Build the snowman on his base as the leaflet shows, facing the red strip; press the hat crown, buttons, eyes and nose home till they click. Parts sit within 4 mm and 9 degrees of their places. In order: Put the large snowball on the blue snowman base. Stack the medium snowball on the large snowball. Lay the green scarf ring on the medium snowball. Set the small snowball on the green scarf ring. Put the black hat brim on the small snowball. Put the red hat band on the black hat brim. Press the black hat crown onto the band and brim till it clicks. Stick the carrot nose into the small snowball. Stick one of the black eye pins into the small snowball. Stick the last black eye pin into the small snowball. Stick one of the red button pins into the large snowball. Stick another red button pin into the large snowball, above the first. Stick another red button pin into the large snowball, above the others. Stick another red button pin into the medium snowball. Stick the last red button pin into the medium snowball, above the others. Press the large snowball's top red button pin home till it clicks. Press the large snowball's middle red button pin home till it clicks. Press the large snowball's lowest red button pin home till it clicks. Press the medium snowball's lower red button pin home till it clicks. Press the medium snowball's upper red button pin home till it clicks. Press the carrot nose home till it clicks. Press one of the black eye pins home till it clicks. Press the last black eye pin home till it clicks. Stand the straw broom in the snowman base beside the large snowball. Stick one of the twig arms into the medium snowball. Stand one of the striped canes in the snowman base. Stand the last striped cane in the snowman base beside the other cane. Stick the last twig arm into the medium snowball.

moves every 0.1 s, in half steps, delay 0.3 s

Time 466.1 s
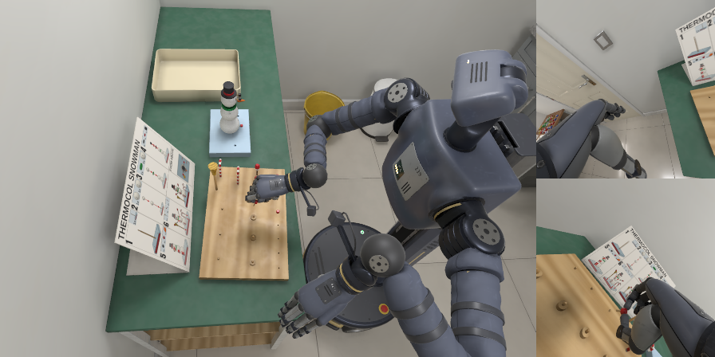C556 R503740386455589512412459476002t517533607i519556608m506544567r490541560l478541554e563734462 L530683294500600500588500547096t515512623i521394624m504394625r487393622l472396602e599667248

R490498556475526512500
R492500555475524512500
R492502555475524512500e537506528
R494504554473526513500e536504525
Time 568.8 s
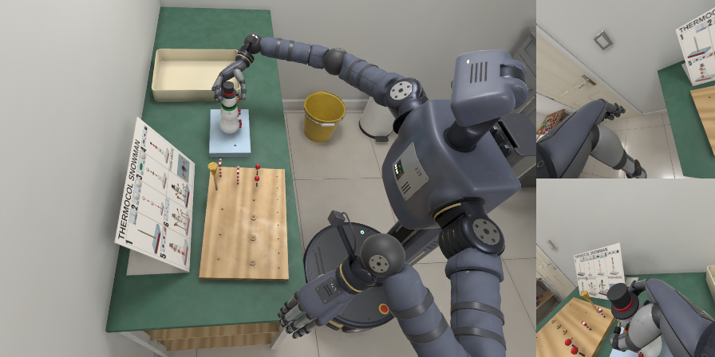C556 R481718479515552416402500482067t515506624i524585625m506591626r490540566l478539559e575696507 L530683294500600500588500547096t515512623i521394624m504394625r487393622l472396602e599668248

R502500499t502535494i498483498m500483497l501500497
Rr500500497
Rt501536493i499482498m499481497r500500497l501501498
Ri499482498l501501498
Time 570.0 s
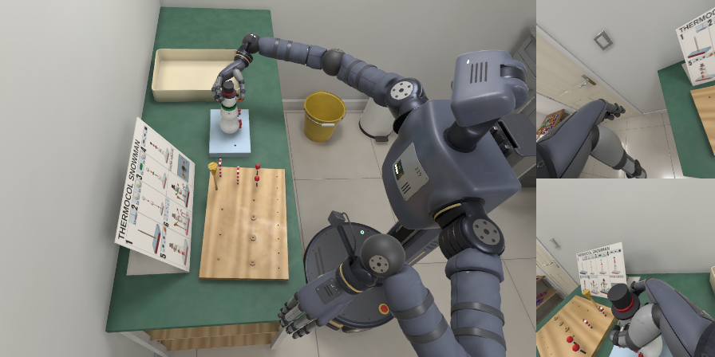C556 R481718479517552417402500480060t516510625i524580625m506589625r490541558l479540552e573696506 L530684294500600500588500547096t515512623i521394624m504394625r487393622l472396602e599668248

Rr500502499
Rt499535493
hold
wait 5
Rt499539490i499481497m501479496
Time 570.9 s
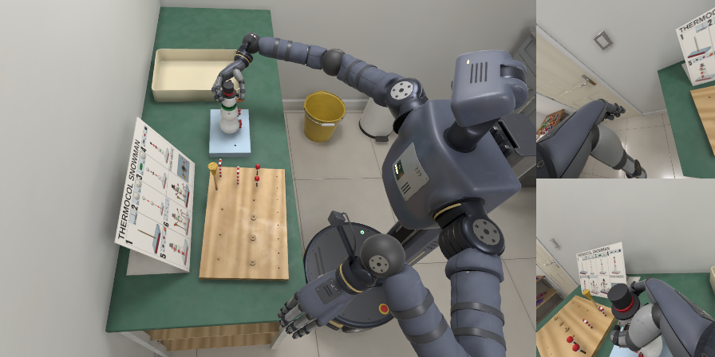C556 R481718479517552417402500480060t516510625i524580625m506589625r490543556l478542551e573696506 L530684294500600500588500547096t515512623i521394624m504394625r487393622l472396602e599668248

R503500501500502500500t499542489i498480497m501477496
R503500501500504500500t499543488i498479496m500477496
Rt500543488
R501502502501504502500i498480497
R501502502
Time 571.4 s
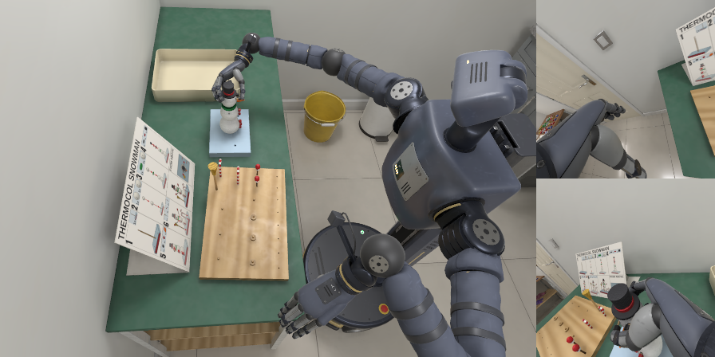C556 R481718479517552417402500480059t515510624i524580625m507589625r490543556l478542551e573696507 L530684294500600500588500547096t515512623i521394624m504394625r487393622l472396602e599668248

R501502502498504501500m500477496
R501502502498504501500
R501500502500504500500
R501500502500504500500
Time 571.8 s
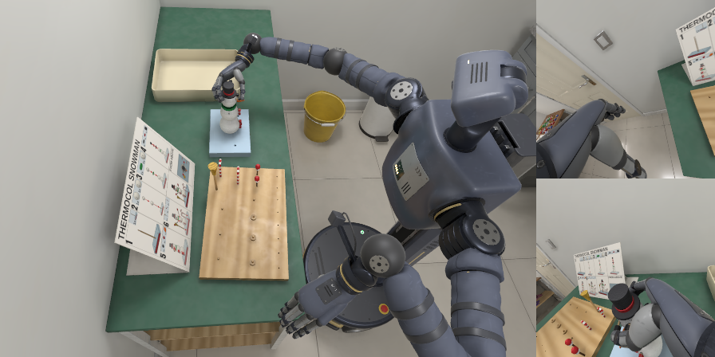C556 R481718479515553416402500483059t515510624i524580625m506589625r490543556l478542551e575695507 L530683294500600500588500547096t515512623i521394624m504394625r487393622l472396602e599668248

hold
Rt502543488
hold
hold
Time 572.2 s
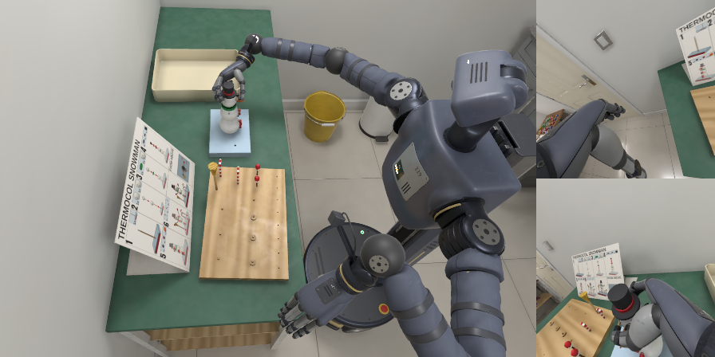C556 R481718479513552416401501485059t514510624i524580625m507588625r490543556l478542551e576695508 L530684294500600500588500547096t515512623i521394624m504394625r487393622l472396602e599668248

hold
hold
hold
hold
hold
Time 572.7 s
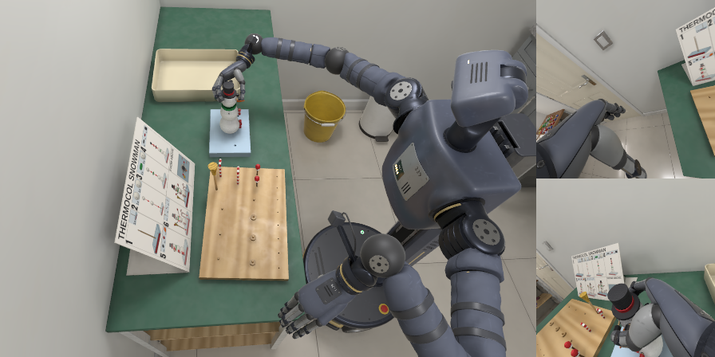C556 R481718479513552416401501485059t515510624i524580625m507588625r490543556l478542551e576695508 L530684294500600500588500547096t515512623i521394624m504394625r487393622l472396602e599668248

Rm499477496
hold
hold
hold
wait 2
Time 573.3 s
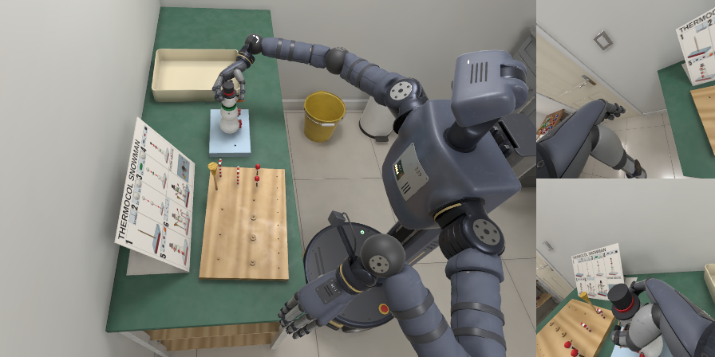C556 R481718479513552416401501485059t515510624i524580625m506588625r490543556l478542551e576695508 L530684294500600500588500547096t515512623i521394624m504394625r487393622l472396602e599668248

hold
hold
hold
Rt502542488
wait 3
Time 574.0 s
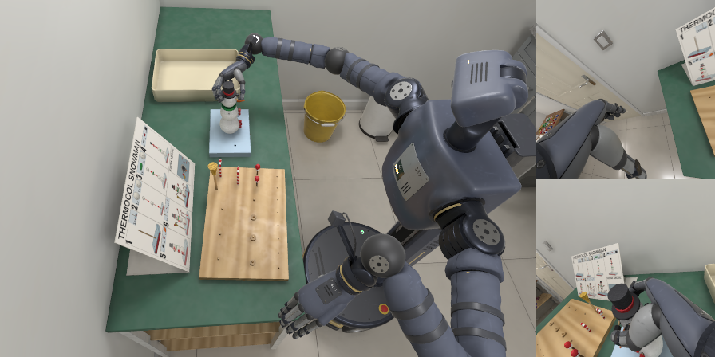C556 R481718479513552416401501485059t515511624i524580625m506588625r490543556l478542551e576695508 L530684294500600500588500547096t515512623i521394624m504394625r487393622l472396602e599668248

hold
hold
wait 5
R501502502
R501504504
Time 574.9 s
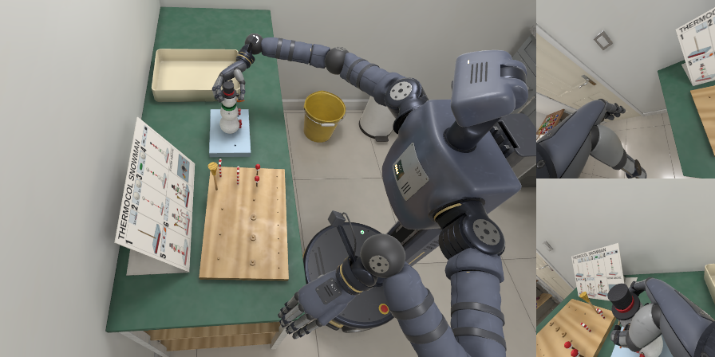C556 R481718479513552416401501485059t515511624i524580625m506588625r490543556l478542551e576695508 L530684294500600500588500547096t515512623i521394624m504394625r487393622l472396602e599668248

hold
R501506504
hold
R501506502
hold
R500504500
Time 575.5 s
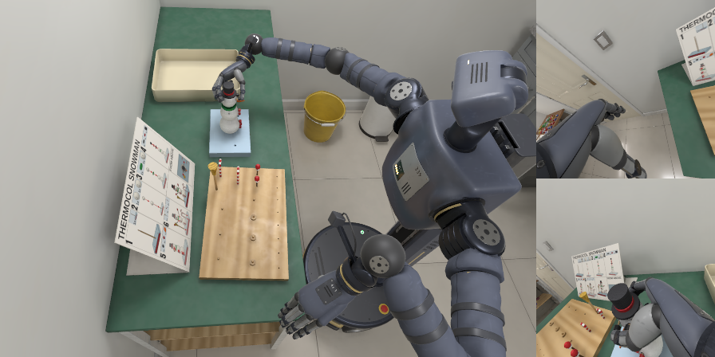C556 R481718479513552416401500485059t515511624i524580625m506589625r490543556l478542551e576695508 L530684294500600501588500547096t515512623i521394624m504394625r487393622l472396602e599668248

R501504502
hold
hold
hold
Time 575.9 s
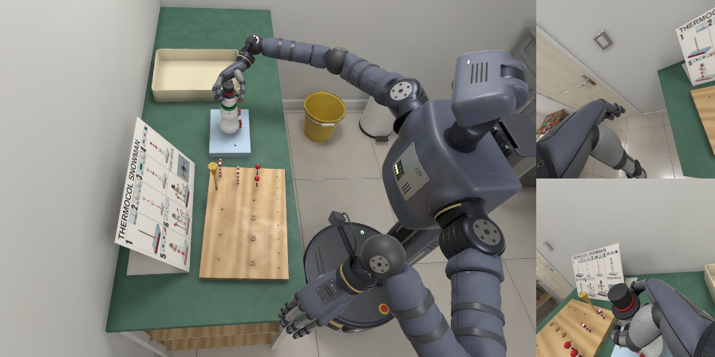C556 R481718479513552416401500485059t515511624i524580625m506589625r490543556l478542551e576696508 L530684294500600500588500547096t515512623i521394624m504394625r487393622l472396602e599668248

hold
hold
R501502502
hold
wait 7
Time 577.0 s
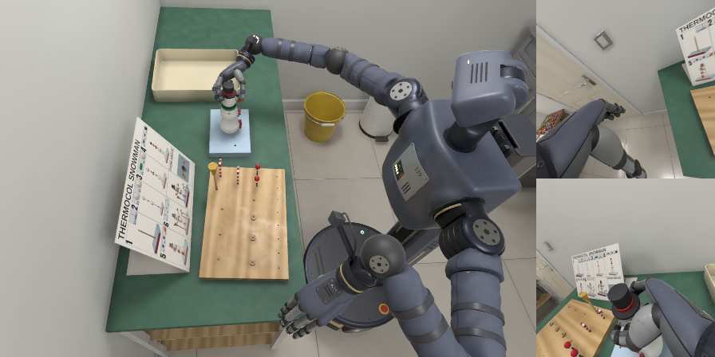C556 R481718479513552416401500485058t515511624i524580625m506588625r490543556l478542551e576695508 L530684294500600500588500547096t515512623i521394624m504394625r487393622l472396602e599668248

hold
hold
Rm500477497
hold
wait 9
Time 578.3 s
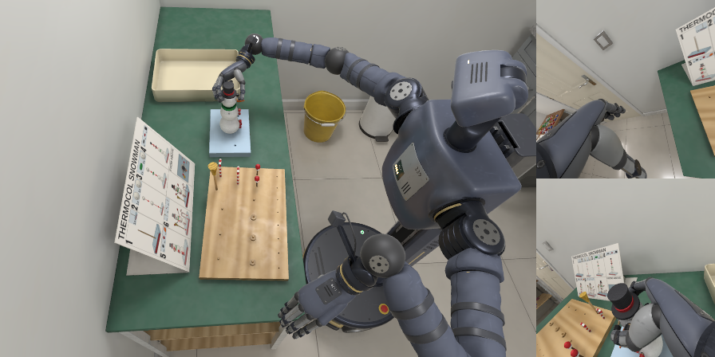C556 R481718479513552416401500485058t515511624i524580625m507588625r490543556l478542551e576695508 L530684294500600500588500547096t515512623i521394624m504394625r487393622l472396602e599668248

hold
hold
hold
hold
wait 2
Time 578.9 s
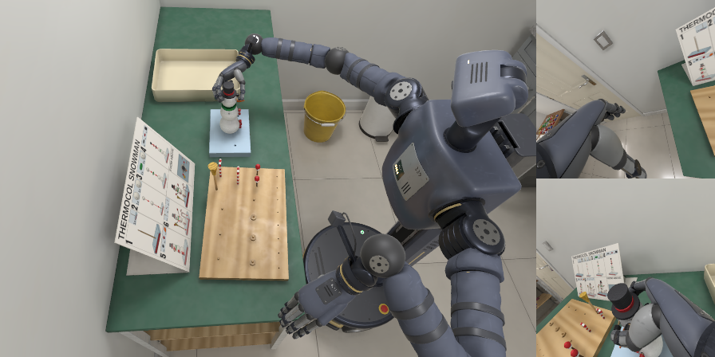C556 R481718479513552416401500485058t515511624i524580625m507588625r490543556l478542551e576695508 L530684294500600500588500547096t515512623i521394624m504394625r487393622l472396602e599668248

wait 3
Rt501534493i498484498m499481498
R500500500t500513499i499494500m500493500
Rt500499500i500501500m500501500
Rt500498500i500502500m500502500
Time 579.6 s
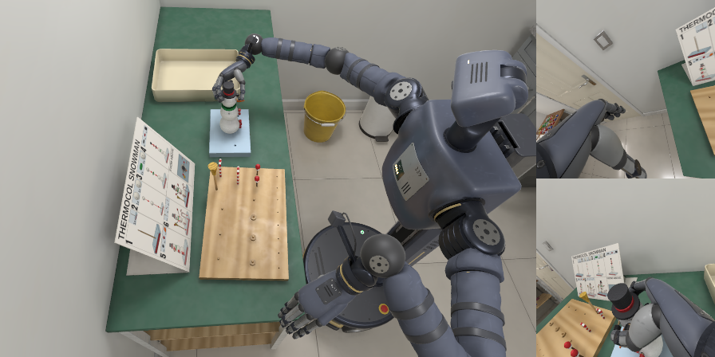C556 R481718479513552416401500485058t515511624i524580625m507588625r490543556l478542551e576695508 L530684294500600500588500547096t515512623i521394624m504394625r487393622l472396602e599668248

Rt500498500i500503500m500503500
Rt500498500i500503500m500504500
Rt500489499i500511500m500510500r500499502l500499501
Rt500491500i499512500m500508500r500498506l501498505
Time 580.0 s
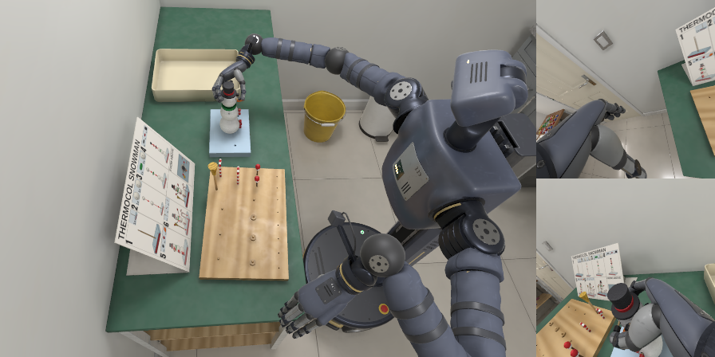C556 R481718479513552416401501485065t515507624i524583625m507591626r490543556l478542551e576695508 L530683294500600500588500547096t515512623i521394624m504394625r487393622l472396602e599668248

R500500500498502501500t500495500i499507500m500503500r500498504l500499504
R501500502496504500500t500501500m500497499r500498506l500499503
R501500502493504499500i500499500m499494500r500499505l501498503
R501502502493504499500l501499503
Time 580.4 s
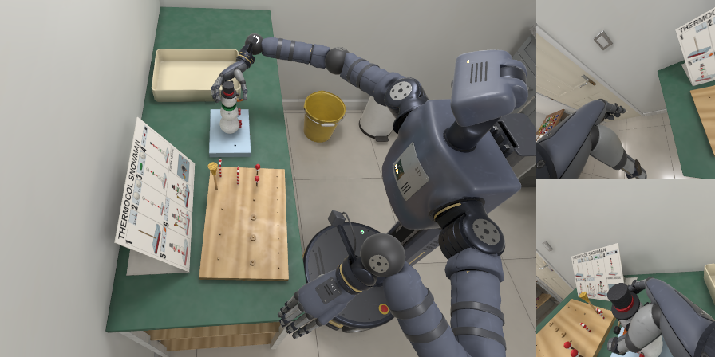C556 R481718479513552416401500485084t515498624i524594625m507600626r490542559l478540554e576695508 L530683294500600500588500547096t515512623i521394624m504394625r487393622l472396602e599668248

R501504502495504498500i500499500m500497500
R501502502495504498500r500500501l500500501
R501500502495504498500l500500501
R503502501493504499500l500500501
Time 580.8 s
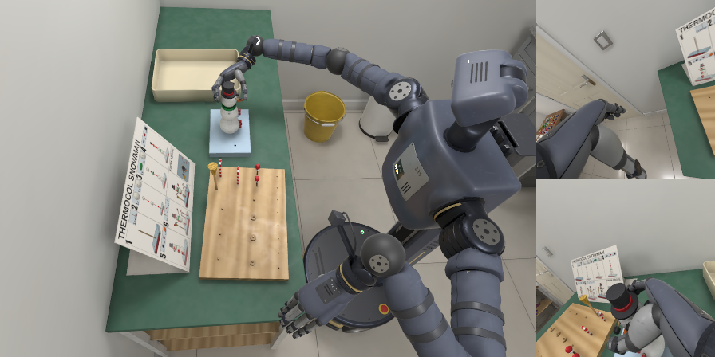C556 R481718479510548413401501489079t515500624i523594625m506594626r490540565l479539558e577696509 L530683294500600500588500547096t515512623i521394624m504394625r487393622l472396602e599668248

R503502501493504499500
R501502502493504499500e506494504
R501502502495504498500
R501502502495504498500
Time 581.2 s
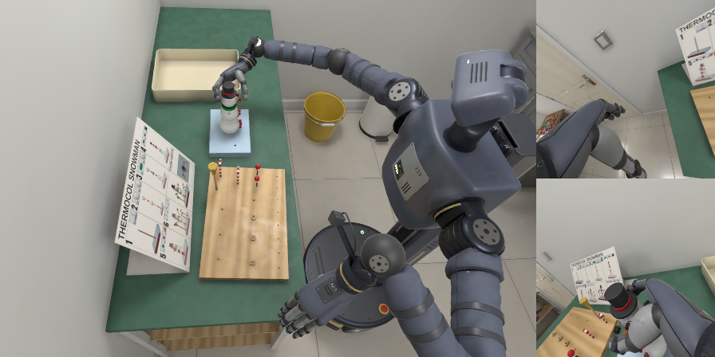C556 R481719479508544411400501491078t515500624i523593625m507593625r490540566l479539559e579697509 L530683294500600500588500547096t515512623i521394624m504394625r487393622l472396602e599668248

R500502500493504499500
R500502500493504499500
R500502500495504498500
R501500502495504498500e504492505
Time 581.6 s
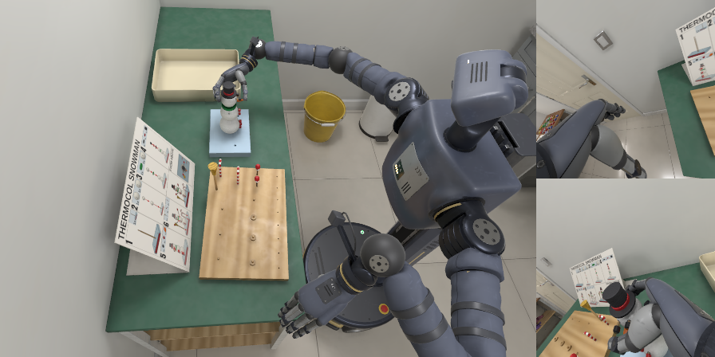C556 R481719480506540409400503494078t515500624i523593625m507593625r490540566l479539559e580696510 L530683294500600500588500547096t515512623i521394624m504394625r487393622l472396602e599668248

hold
hold
hold
hold
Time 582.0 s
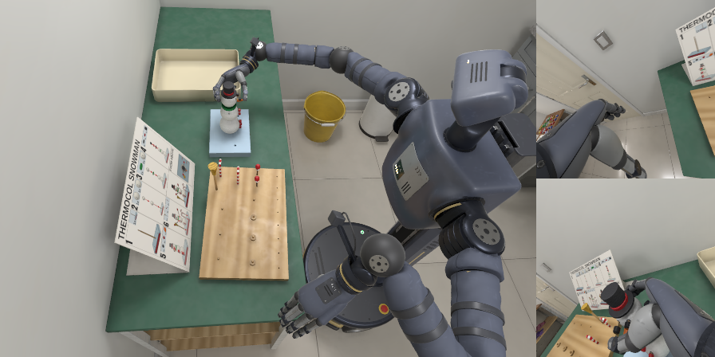C556 R481719480504536407400504497078t515500624i523593625m507593625r490540566l479539559e581696510 L530683294500600500588500547096t515512623i521394624m504394625r487393622l472396602e599668248

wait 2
R500500500500498500500t500506500i500494500m500495500
R499500498502496499500
Rt500506500i500494500m500495500
Rt500506500i500495500m500501500
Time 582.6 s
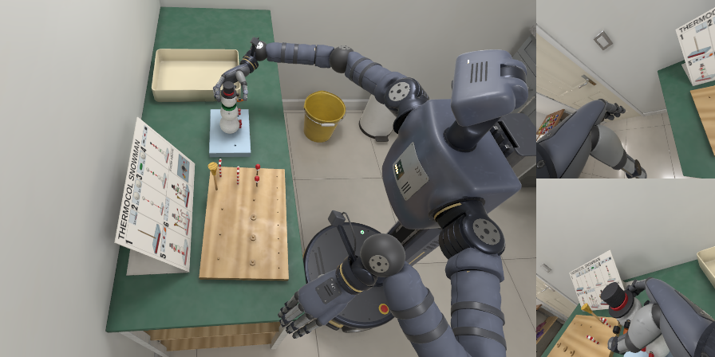C556 R481719480504536407400504497078t515500624i523593625m507593625r490540566l479539559e581695511 L530683294500600500588500547096t515512623i521394624m504394625r487393622l472396602e599668248

Rt500501500i500494500
Rt500502500i500499500m500499500
Rt500512500i500495500m500493500r500500499
Rt501527497i499487499m499486498r500500497l500501498
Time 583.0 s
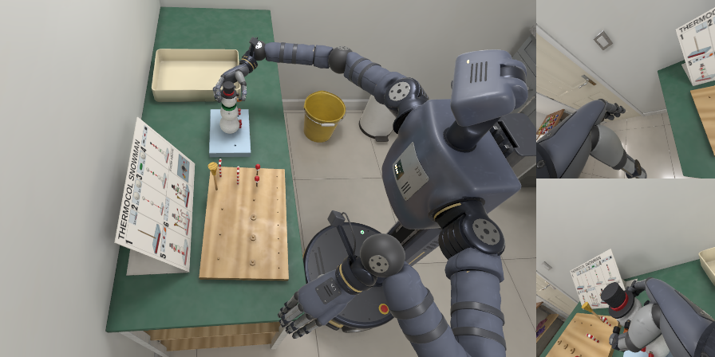C556 R481719480506537407400504495068t515506624i524586625m507591625r490540566l479539559e580696510 L530684294500600500588500547096t515512623i521394624m504394625r487393622l472396602e599668248

Rt503541492i498479498m499479497l501500497
Rt504543490i498477497m499478496r500500497l501501497
Rt505544489i498476497m500476496r500500497l501501498
Rt505544488m500476495l500500498
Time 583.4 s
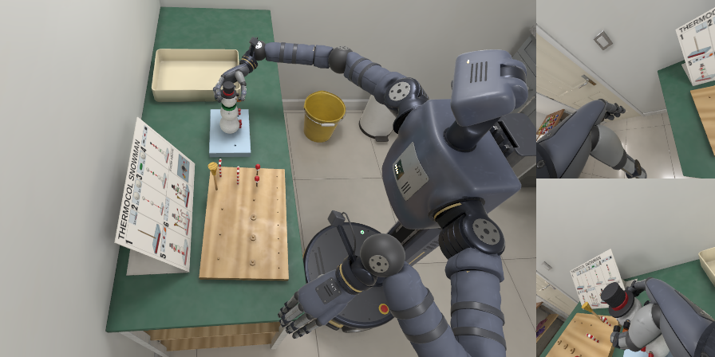C556 R481719480506537407400504495064t515509624i524585625m506590625r490540564l479539558e580696510 L530684294500600500588500547096t515512623i521394624m504394625r487393622l472396602e599668248

Rr500500497l500500498
Rt506544488l500500498
Rr499501497l500501498
Rl500501498
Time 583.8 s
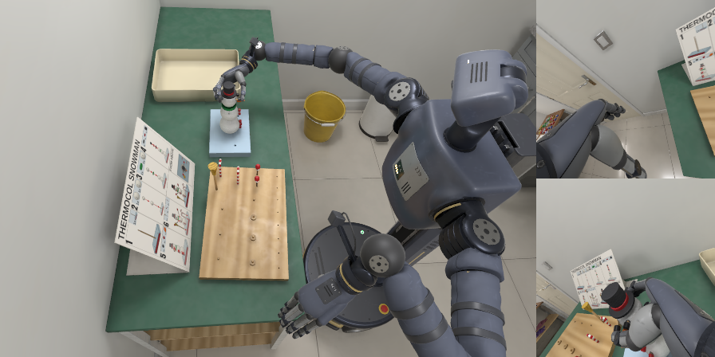C556 R481719479506537407400504495060t514510624i525582625m506589625r491540561l479540555e580696510 L530684294500600500588500547096t515512623i521394624m504394625r487393622l472396602e599668248

Rl500501498
R503500501t507544488r500501499
Rr500501499l500501499
Ri496478496r500501499
Rr500501499
Rr500501499
hold
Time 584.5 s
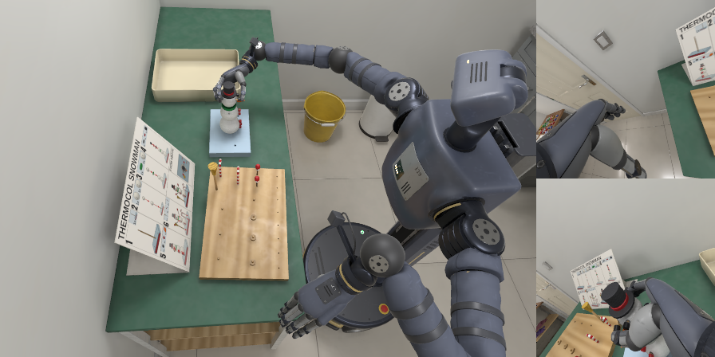C556 R481719480506537407400504495060t514510625i525582625m506589625r490542557l478542551e580696510 L530684294500600500588500547096t515512623i521394624m504394625r487393622l472396602e599668248

Rm501476496
hold
hold
hold
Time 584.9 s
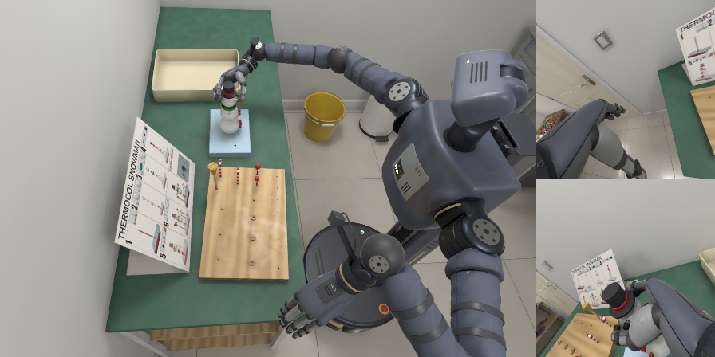C556 R481719479506537407400503495060t515511625i524582625m505589625r490543556l478542551e580696510 L530684294500600500588500547096t515512623i521394624m504394625r487393622l472396602e599668248

hold
hold
hold
Ri497477496
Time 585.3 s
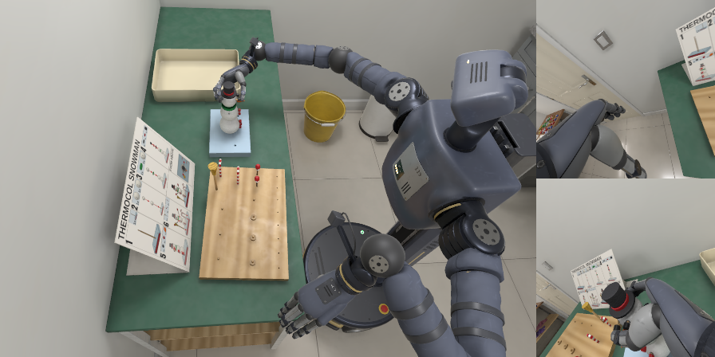C556 R481719479506537407400504495060t515511625i524582625m506589625r490543556l478542551e580696510 L530684294500600500588500547096t515512623i521394624m504394625r487393622l472396602e599668248

Rt507543487
hold
hold
Rt505543488
hold
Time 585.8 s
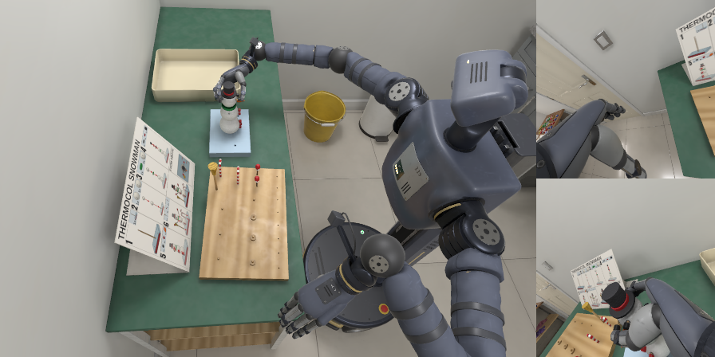C556 R481719479506537407400504495060t515511625i524582625m506589625r490543556l478542551e580696510 L530684294500600500588500547096t515512623i521394624m504394625r487393622l472396602e599668248

hold
hold
Rt503543488
hold
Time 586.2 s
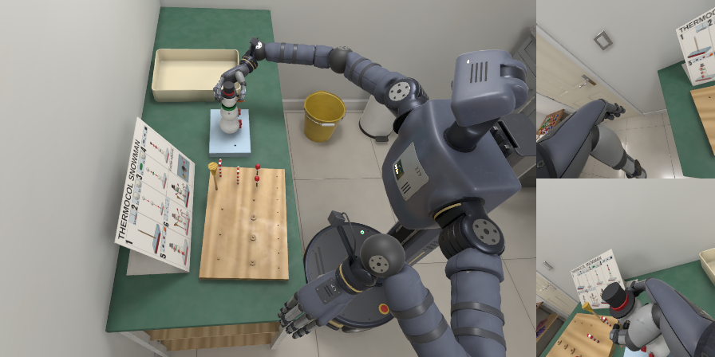C556 R481719479506537407400504495060t517511624i524582625m506589625r490543556l478542551e580696510 L530684294500600500588500547096t515512623i521394624m504394625r487393622l472396602e599668248

hold
hold
hold
Rt503542488
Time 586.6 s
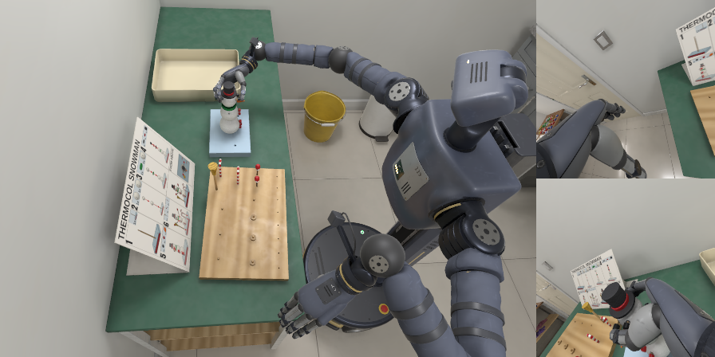C556 R481719479506537407400504495060t517511624i524582625m506589625r490543556l478542551e580696510 L530684294500600500588500547096t515512623i521394624m504394625r487393622l472396602e599668248

hold
hold
R503500501t502542488
R503500501
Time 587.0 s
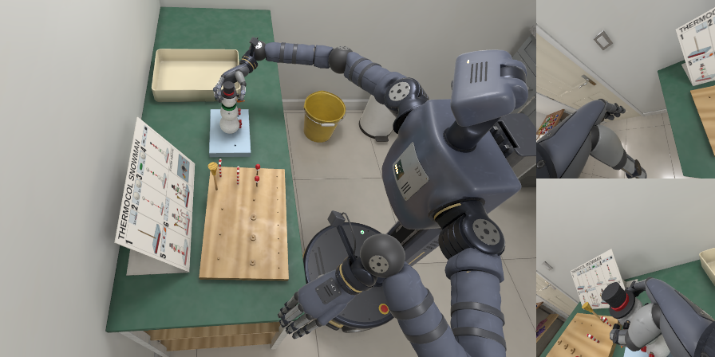C556 R481719479506537407400504495059t517511624i524582625m506589625r490543556l478542551e580696510 L530684294500600500588500547096t515512623i521394624m504394625r487393622l472396602e599668248

R503500501t503537489i497478496m500476495
hold
R503500501
R504500499
